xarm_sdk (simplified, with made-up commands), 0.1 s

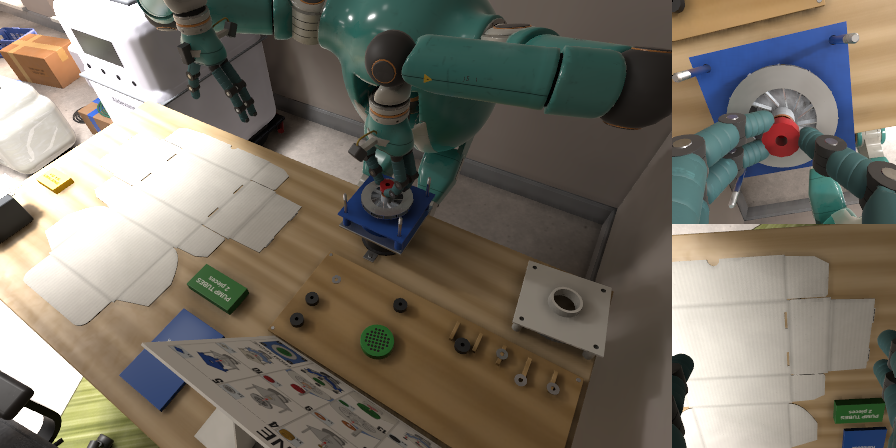R 439 -220 957, 0 0 -100, 0 100 0, 126, tips 0 -75 146, 12 74 147, -12 74 147. L 416 148 890, 0 0 -100, -26 -97 0, 17, tips 0 18 145, 12 -15 146, -12 -17 146. Base. Camera 882 392 1406, -51 -40 -77, -55 83 -7
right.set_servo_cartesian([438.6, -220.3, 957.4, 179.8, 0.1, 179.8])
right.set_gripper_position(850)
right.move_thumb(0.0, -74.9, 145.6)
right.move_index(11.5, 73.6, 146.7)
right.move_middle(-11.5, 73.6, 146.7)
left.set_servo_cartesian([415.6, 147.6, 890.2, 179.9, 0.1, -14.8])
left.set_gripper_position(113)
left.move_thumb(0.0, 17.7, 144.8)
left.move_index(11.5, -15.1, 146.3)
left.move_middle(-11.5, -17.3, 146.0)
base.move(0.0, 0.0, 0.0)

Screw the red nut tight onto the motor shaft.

right.set_servo_cartesian([438.6, -220.2, 957.3, 179.8, 0.1, 179.8])
left.set_servo_cartesian([415.7, 147.6, 889.2, 179.9, 0.1, -14.8])
left.set_gripper_position(14)
left.move_thumb(0.0, 3.4, 139.3)
left.move_index(11.5, -4.0, 142.0)
left.move_middle(-11.5, -6.0, 142.0)
base.move(0.2, 0.1, 0.0)
